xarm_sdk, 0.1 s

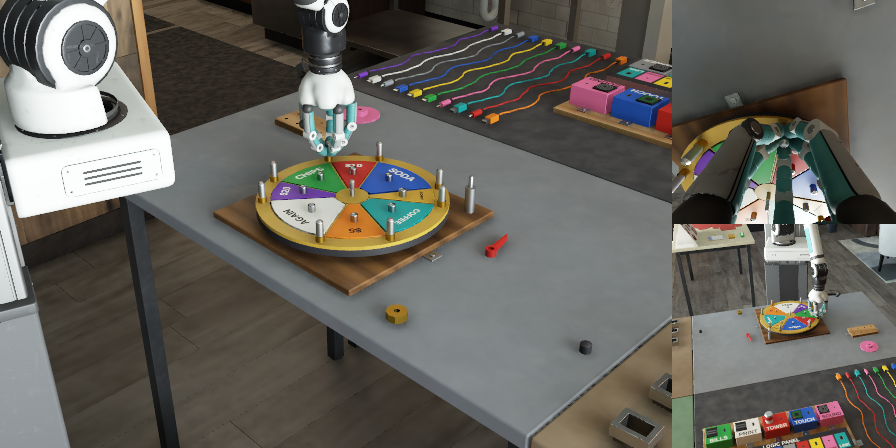R 520 212 68, 1 0 -100, 62 -79 1, 5, tips 0 -11 146, 11 -4 146, 6 9 146, -6 8 146, -10 -3 146. Base. Camera -55 -1105 725, 35 79 -50, 91 -42 -2
arm.set_servo_cartesian([520.4, 211.6, 67.8, 179.7, -0.1, 38.1])
arm.set_gripper_position(29)
arm.move_thumb(0.0, -11.2, 145.7)
arm.move_index(10.6, -3.6, 145.6)
arm.move_middle(6.3, 8.6, 145.9)
arm.move_ring(-6.0, 8.5, 146.5)
arm.move_little(-10.3, -3.4, 145.6)
base.move(0.0, 0.0, 0.0)

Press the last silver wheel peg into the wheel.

arm.set_servo_cartesian([519.6, 211.4, 66.8, 179.8, 0.2, 38.1])
arm.set_gripper_position(0)
arm.move_thumb(0.0, -12.2, 145.8)
arm.move_index(11.6, -3.6, 145.6)
arm.move_middle(7.3, 8.6, 145.9)
arm.move_ring(-6.0, 9.4, 146.4)
arm.move_little(-11.3, -3.4, 145.6)
base.move(0.1, -0.1, 0.0)
